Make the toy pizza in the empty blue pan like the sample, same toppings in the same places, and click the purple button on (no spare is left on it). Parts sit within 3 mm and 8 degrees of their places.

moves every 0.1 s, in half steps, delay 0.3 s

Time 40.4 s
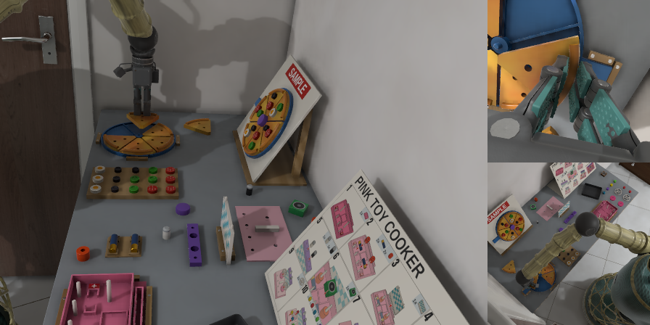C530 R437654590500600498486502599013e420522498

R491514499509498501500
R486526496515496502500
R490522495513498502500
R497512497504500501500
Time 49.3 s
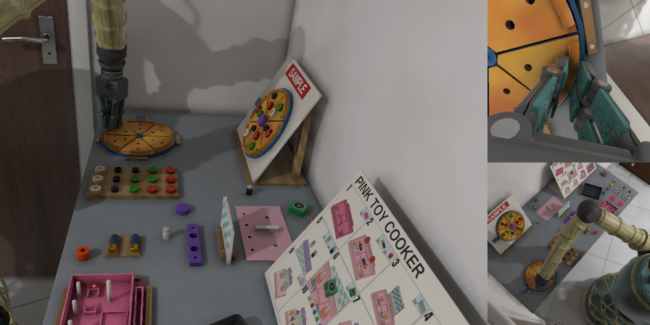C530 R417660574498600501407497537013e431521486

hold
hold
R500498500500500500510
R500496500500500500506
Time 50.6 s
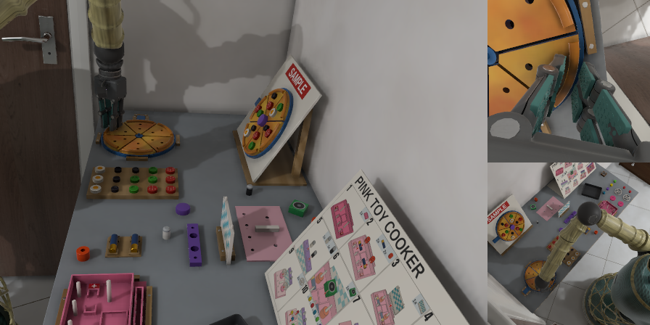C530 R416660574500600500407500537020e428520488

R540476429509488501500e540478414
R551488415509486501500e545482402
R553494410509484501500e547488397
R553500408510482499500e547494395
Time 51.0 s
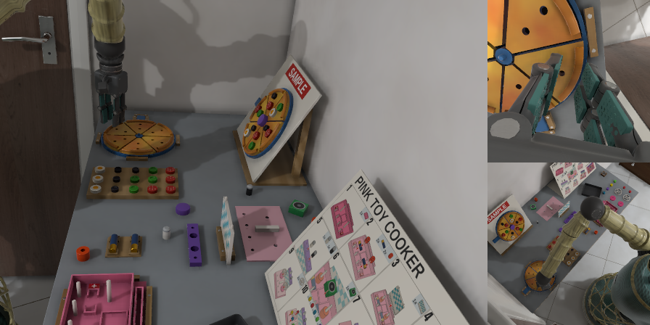C530 R419654570500600503406499534037e431516479

R553500408510480499500e543498390
R555500407510480499500e540504387
R555498409510480499500e538510381
R553500410510480499500e535516378
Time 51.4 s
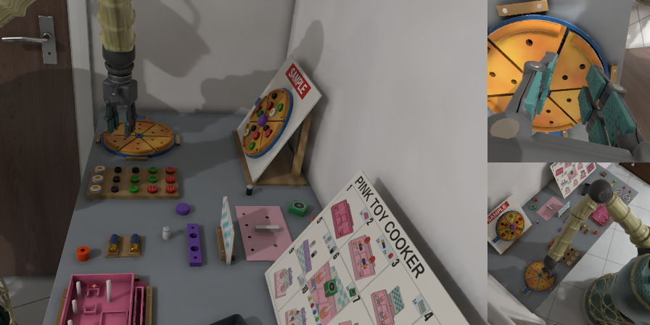C530 R430652550499599511402496522039e441513457

R553500408510480497500e530522375
R553500408510482497500e526528370
R553500410510482497500e519534368
R552506412510484497500e513540370
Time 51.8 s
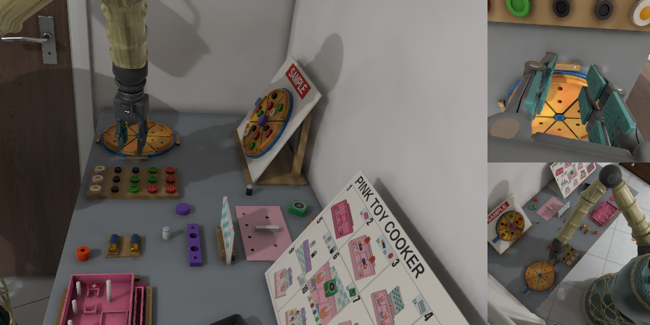C530 R443652530497598519400496506039e449515430

R547510418508486498500e510544377
R538512434506490498500
R529514453504492499500
R514520477
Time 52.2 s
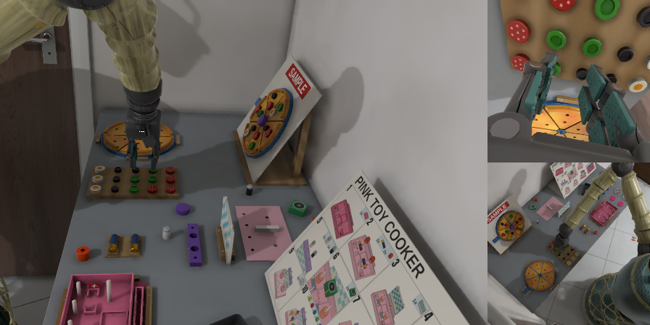C530 R454653509496596527400499492039e454522400

R505524494
R501520502
R499512503
hold
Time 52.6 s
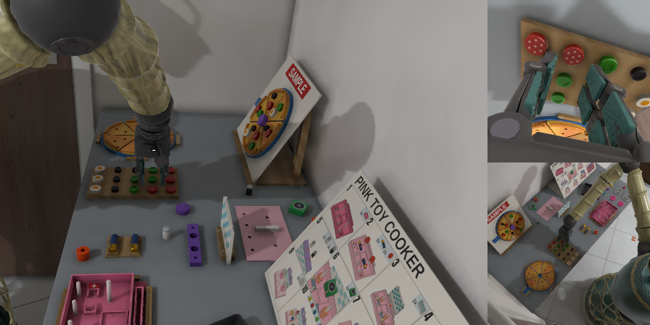C530 R461656498495595530401500485039e455529385

R500500500
hold
hold
hold
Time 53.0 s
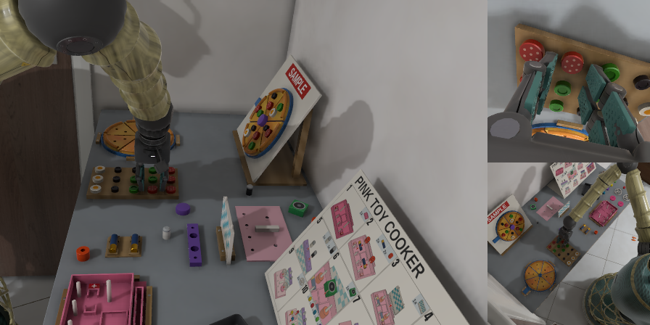C530 R461659498495595530401500486039e456530387

hold
R499500503
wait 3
R498500501500500500481
hold
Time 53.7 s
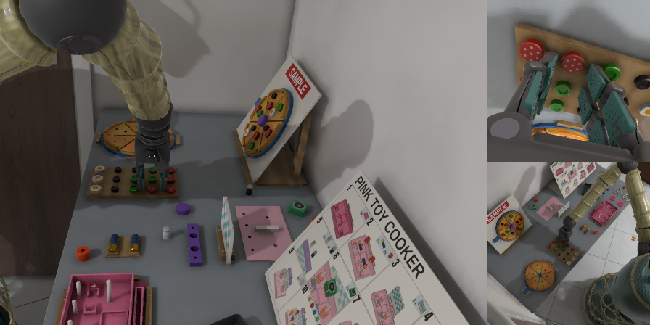C530 R461659498496595530401500486039e456530387

hold
R500500500
hold
R500500500500500500494
R498488501
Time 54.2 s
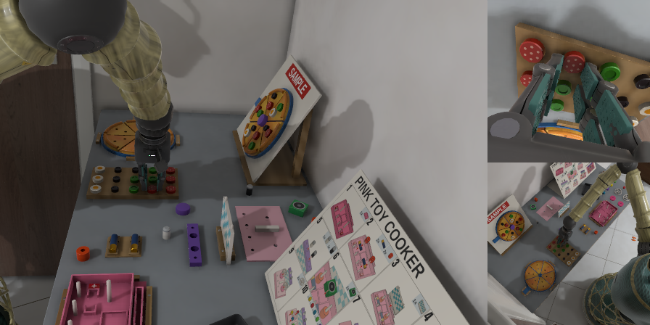C530 R461659498496595530401500486025e456530387

R498470501
R493458517e491486497
R482462548e496480535
R473476574e502474573
R467488588e504476593
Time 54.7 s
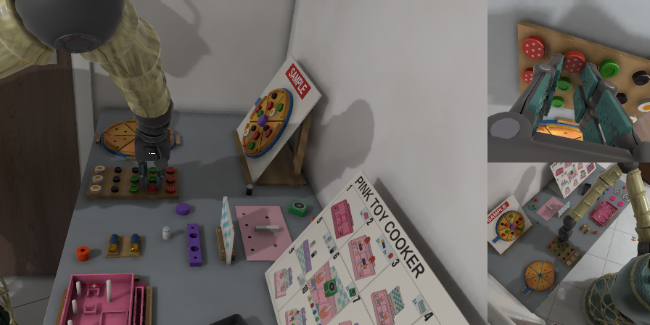C530 R461656498496595530401500486025e454529386

R464496591500500500500e504482599
R464498593e503486602
R464500593e500490599
R462502594e495492598
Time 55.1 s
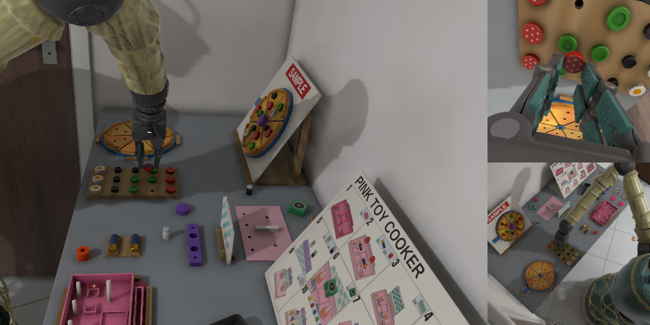C530 R455650513495596529401500486025e454523399

R465502589e493496592
R469504581e493500584
R473506567e493502571
R480508550e493504552
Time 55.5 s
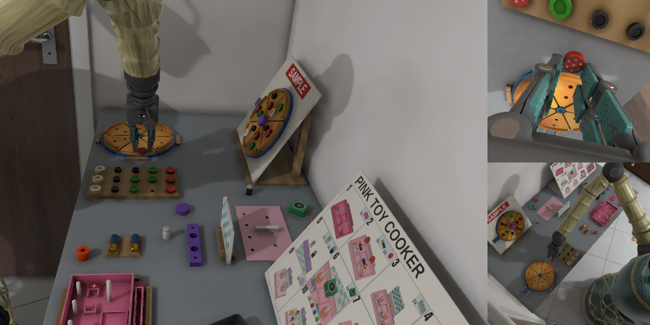C530 R447650533495596529401500486025e454521422

R488506529e497504530
R497502509e499502511
R500500500e501500502
hold
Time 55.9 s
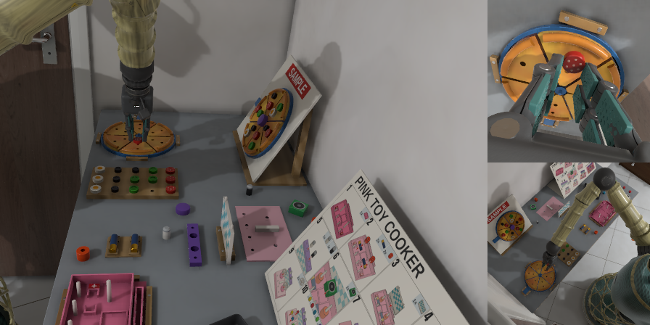C530 R442652548495596529401500486025e453521438

hold
hold
hold
hold
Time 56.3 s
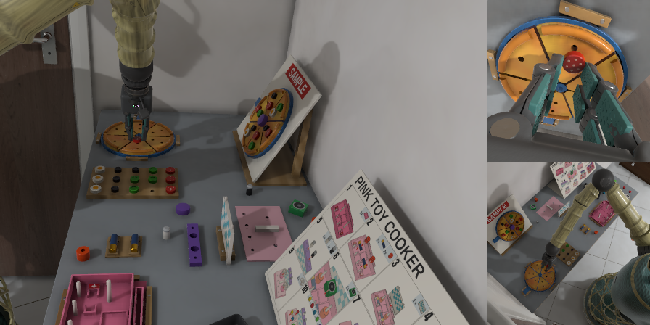C530 R441652550495595529401500486025e453521440

hold
R503508497
R505516494
R501518497
R500514500
R500512500
R500512500
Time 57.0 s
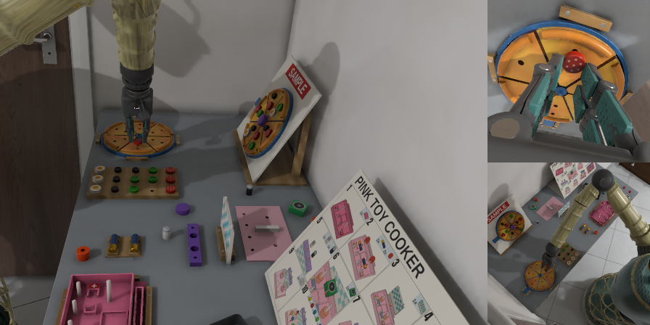C530 R442654549495596529401500486025e453522440

R500512500
R498510501e501504504
Re501504502
hold
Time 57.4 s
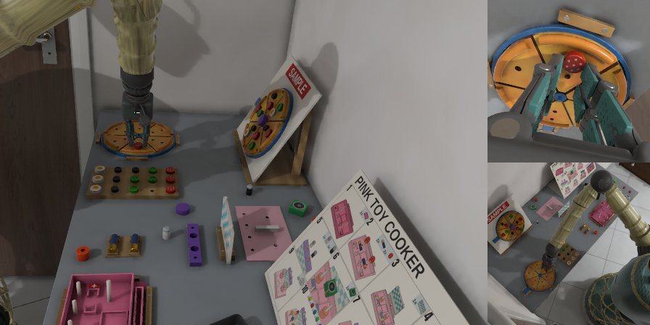C530 R442657549495595529401500486025e454523442

hold
hold
R500500500500500500510
R500498500500500500505
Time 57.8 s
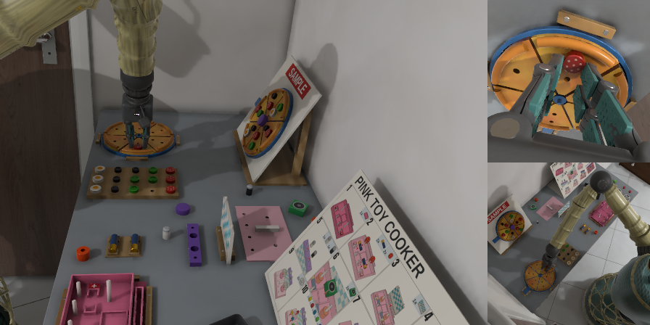C530 R442658549496596529401500486025e454523442

hold
hold
hold
hold
hold
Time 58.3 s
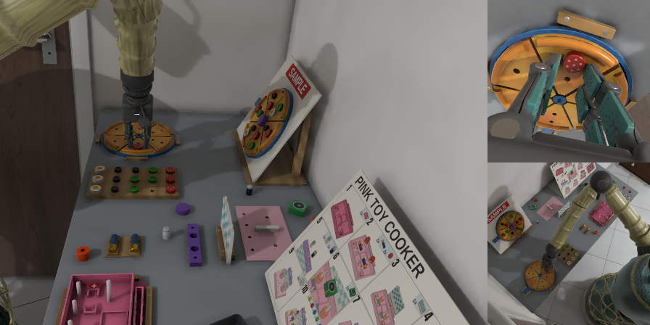C530 R442658549496596529401500486030e454523442

R499482492
R504466478500500500497
R508468445500500500497e500484435
R513484416e503486415
R515500403500500500500e503492409
R514508405e502498413
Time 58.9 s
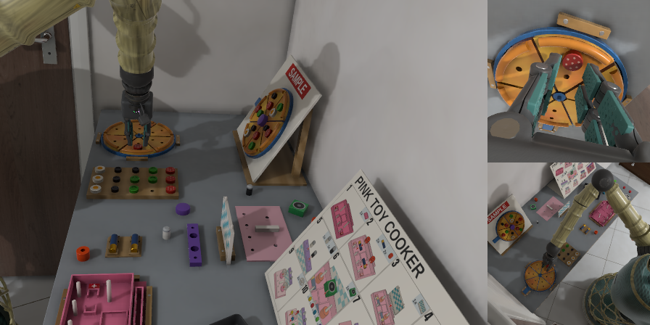C530 R442654547496596529401500486029e453522438

R509512424e502502432
R508516445e503504457
R504522472e506506486
R501524491
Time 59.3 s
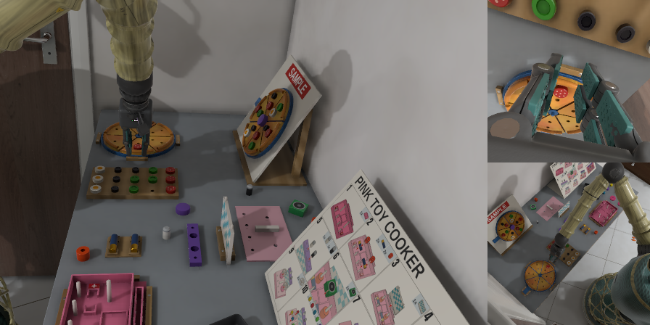C530 R445653527496595530401500486027e453519419

R500520500
R500514500
R500506500
hold
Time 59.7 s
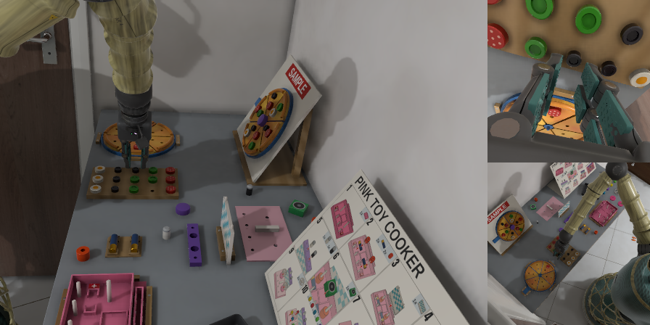C530 R446658519496595530401500486027e454521414

hold
hold
hold
R499500503
hold
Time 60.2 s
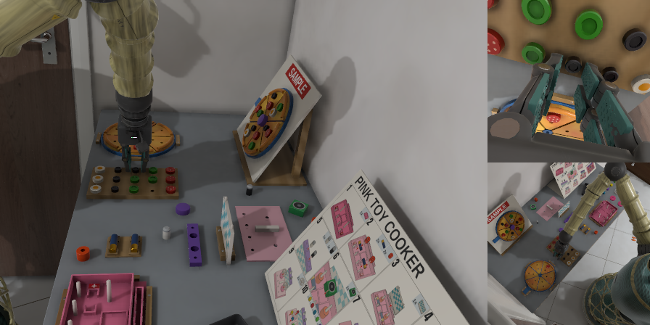C530 R446660519496596529401500486027e455521416

hold
hold
R500500500500500500486
hold
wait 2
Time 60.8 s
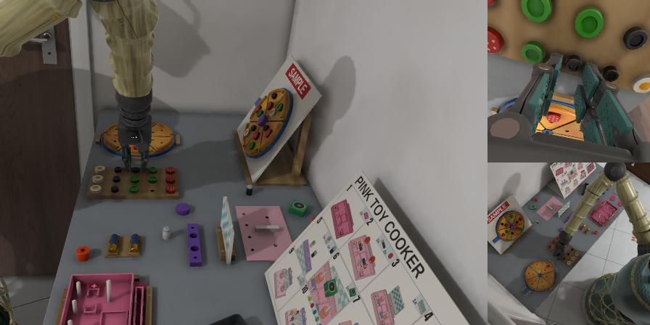C530 R446660519496596529401500486027e455521416

R498494501
R499476503500500500494
R499456509
R492456542
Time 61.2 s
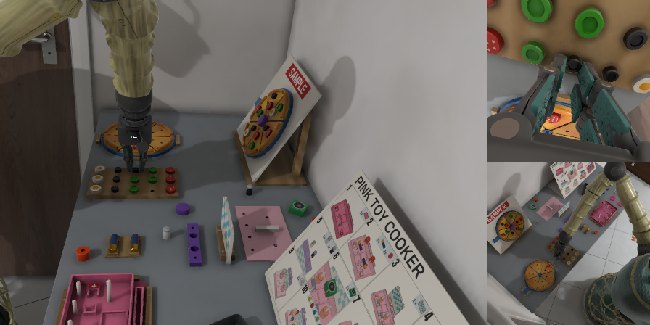C530 R446660519496596529401500486018e455521416

R487470579e497496556
R484486602e499504584
R481496607e500508594
R484502602e498512595
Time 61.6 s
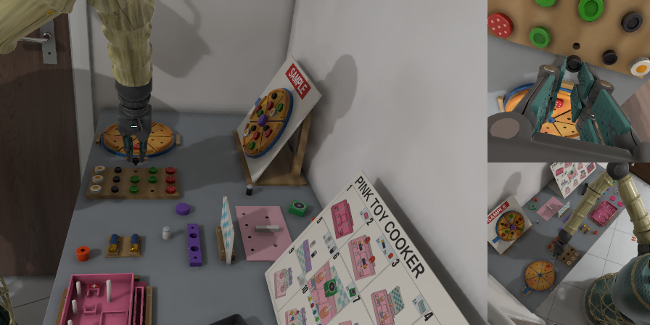C530 R446652523496595530401500486018e453519415

R486508595e496514587
R488510575e496514566
R490508549e497510545
R495504523e498506521
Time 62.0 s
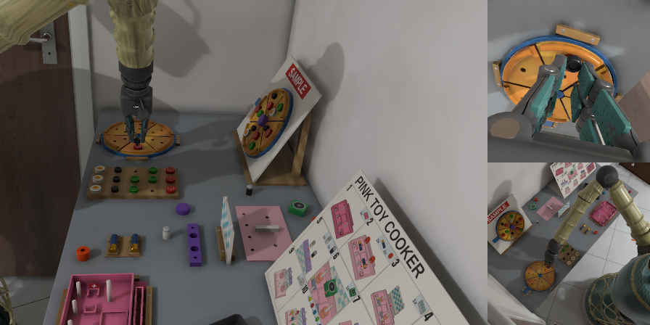C530 R442650546496596528401500486018e453520435

Re499500504
R500500500
hold
R500502500
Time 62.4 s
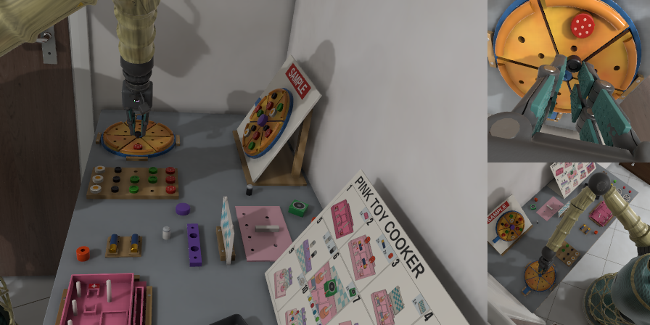C530 R440652557496596529401500486018e452523446

R501510497
R504516492
R503516495
R499514498
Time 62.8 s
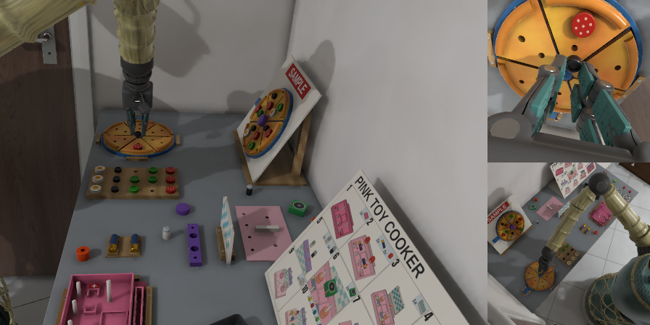C530 R440652557496596529401500486018e452523447

R500514500
R500512500
R500510500
R500510500
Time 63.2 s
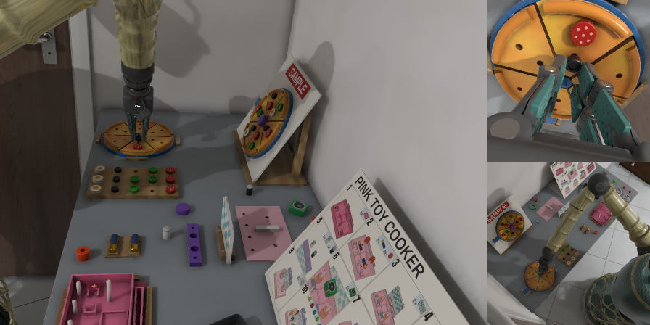C530 R441656556495596529401500486018e453524448

hold
hold
hold
R498498501500500500510
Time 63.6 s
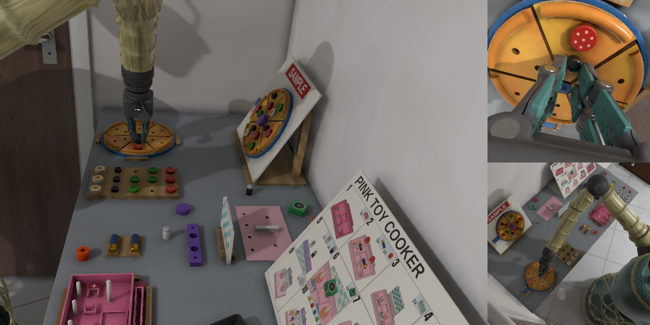C530 R441658557496596529401500486018e453525449

R498498501500500500505
R500498500
hold
hold
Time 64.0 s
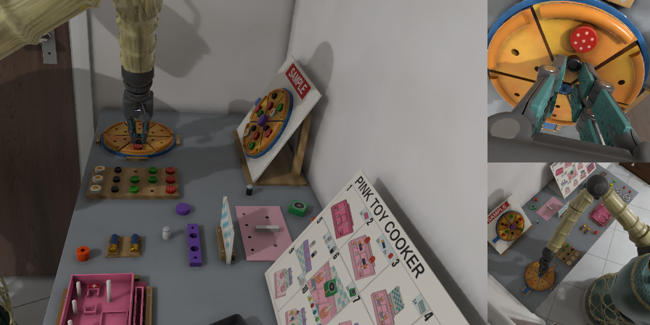C530 R441658557496596529401500486022e453525449

hold
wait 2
R502482493e503496482
R507466483500500500510e503490461
R517470455e506488439
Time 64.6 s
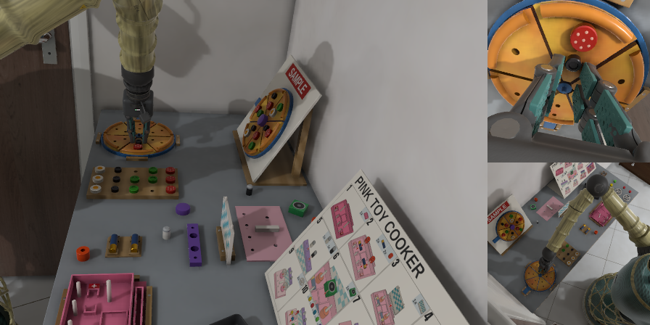C530 R441658557496596529401500486023e453525449

R527482426e510492419
R535492411e513496408
R538498406e514502403
R537500404e510506400
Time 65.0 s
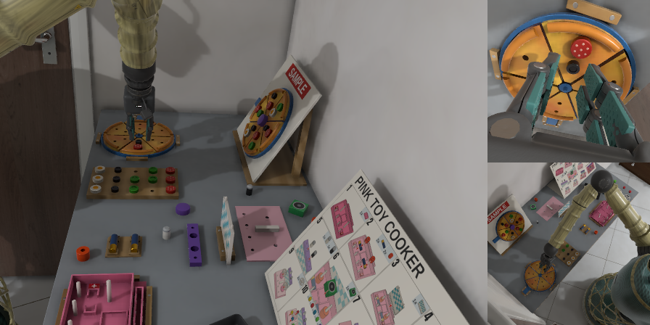C530 R443653549496595529401500486033e453523441

R538502406e507510401
R536506409e503514405
R532510416e502516413
R526512435e502516434
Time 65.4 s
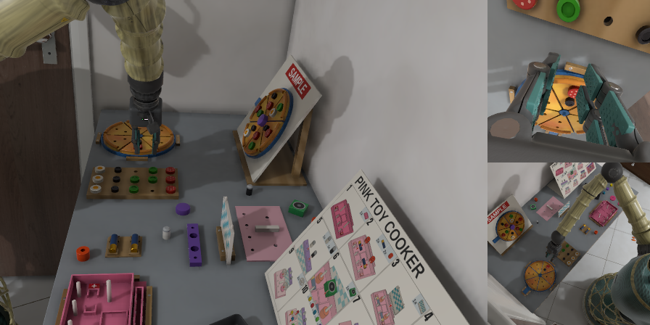C530 R452652528496595530401500486033e456523420

R519514454e503512457
R509520476e504508486
R504524492e504506507
R501520502e504504513
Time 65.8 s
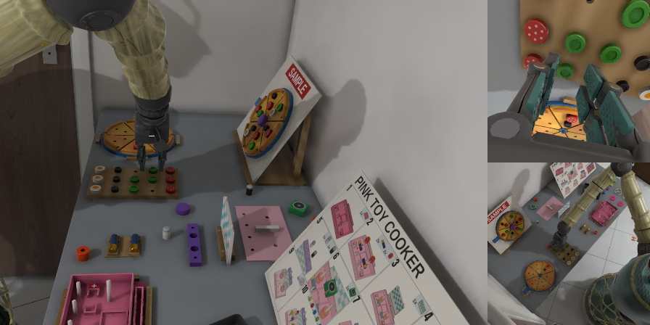C530 R458654512496595530401500486033e456526400

R499512503e503504510
R498506501
hold
R500500500
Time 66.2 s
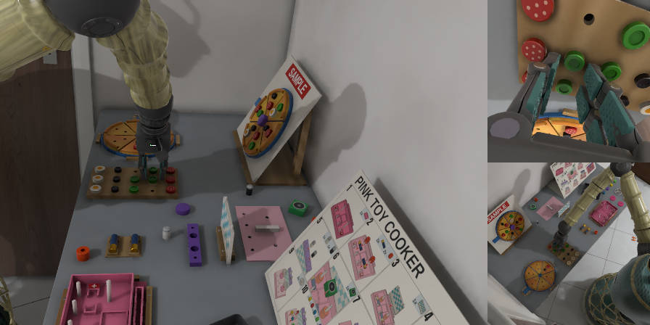C530 R459659510496596529401500486033e457528399

hold
R500500500500500500485
hold
hold
hold
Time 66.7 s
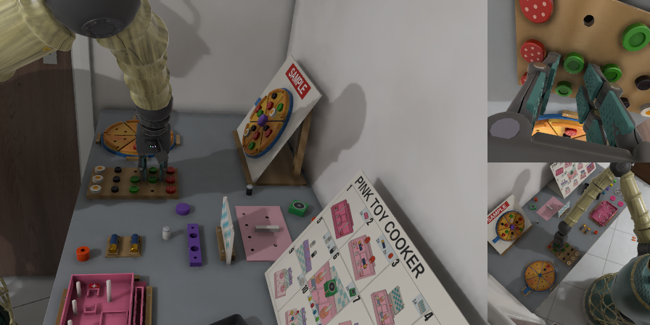C530 R459660510496596529401500486033e458528400

R498496501
R498476501500500500494
R496456508
R486456542
R476470577e498482568
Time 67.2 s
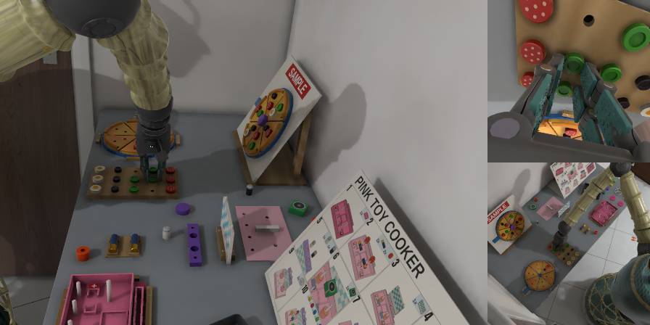C530 R459659510496596529401500486023e458528400

R471486599e502486594
R468494604e501490604
R465498603e498494606
R465500603e494500600
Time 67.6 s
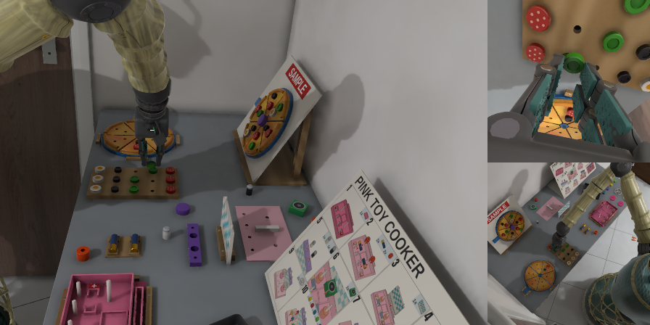C530 R456651518496596529401500486023e456524405

R466498605e490504600
R468500604e487506598
R468500604e486508597
R468500604e485514593
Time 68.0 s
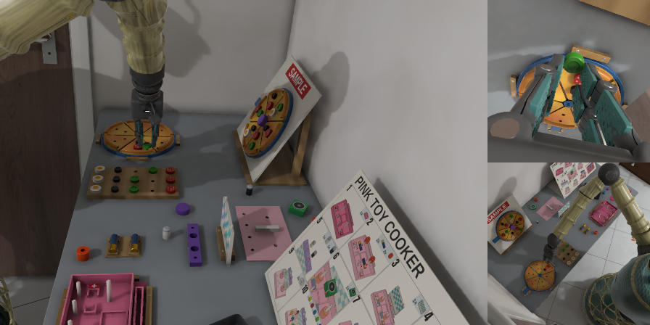C530 R449650541495596529401500486023e455523429

R471502599e482516588
R472506591e482518581
R478508570e486516563
R485508547e490512543
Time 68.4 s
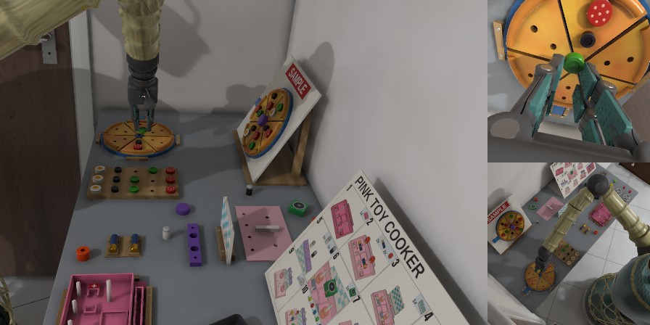C530 R442650565495596529401499486023e452525451

R495504523e496506520
Re499502504
hold
R499500498
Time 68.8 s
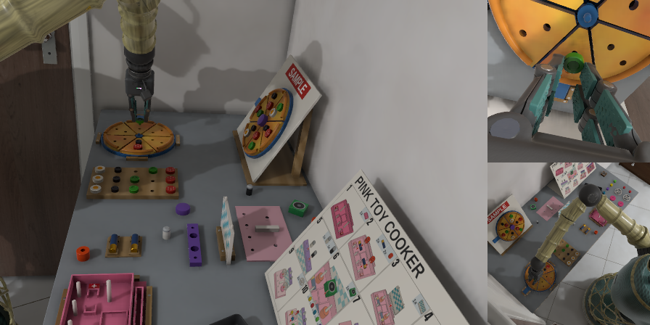C530 R437652580495596529401500486023e449529465

hold
hold
hold
hold
hold
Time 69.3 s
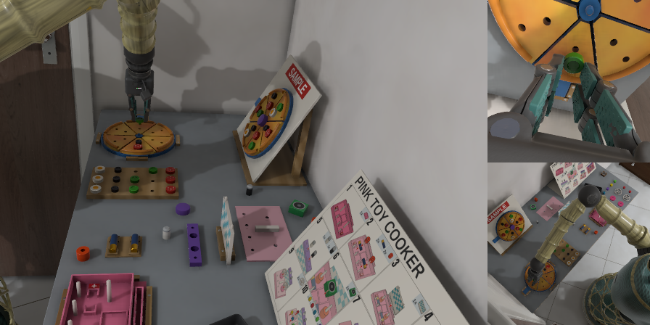C530 R437652581495595529401500486023e449529466

R501510497
R501518496
R499518496
R499512498
R500512500
R500512500
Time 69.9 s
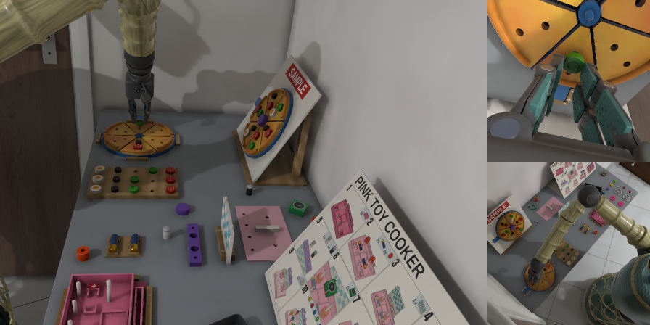C530 R437655581495595529401500486023e450530466

R500512500
R498510501
hold
hold
